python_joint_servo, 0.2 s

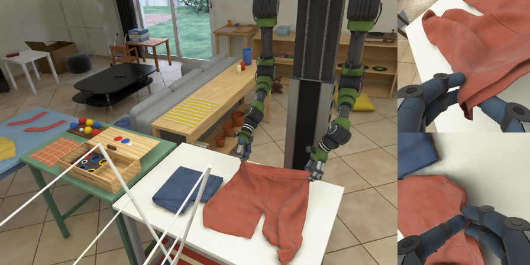R joints -12 -14 90 -40 -22 -128, 488 -169 905, 34 4 -94, -93 16 -33, 0, tips 0 -6 141, 12 7 144, -12 6 145. L joints 6 -12 89 -142 70 -164, 489 175 909, 72 -10 -69, -51 -75 -42, 0, tips 0 5 142, 12 -7 144, -12 -6 144. Torso joints 841. Base. Camera 1619 397 1852, -69 -50 -52, -54 84 -9
right.servo_j([-0.206, -0.240, 1.570, -0.701, -0.392, -2.230])
right.gripper.move(0.000)
right.move_thumb(0.000, -0.006, 0.141)
right.move_index(0.012, 0.007, 0.144)
right.move_middle(-0.012, 0.006, 0.145)
left.servo_j([0.100, -0.207, 1.549, -2.481, 1.217, -2.857])
left.gripper.move(0.000)
left.move_thumb(0.000, 0.005, 0.142)
left.move_index(0.012, -0.007, 0.144)
left.move_middle(-0.012, -0.006, 0.144)
torso.move(0.841)
base.move(0.000, 0.000, 0.000)

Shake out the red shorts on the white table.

right.servo_j([-0.241, -0.284, 1.525, -0.814, -0.391, -2.100])
right.move_thumb(0.000, 0.014, 0.130)
right.move_index(0.012, -0.010, 0.136)
right.move_middle(-0.012, -0.011, 0.135)
left.servo_j([0.095, -0.260, 1.516, -2.487, 1.170, -2.873])
left.move_thumb(0.000, -0.014, 0.130)
left.move_index(0.012, 0.010, 0.136)
left.move_middle(-0.012, 0.010, 0.136)
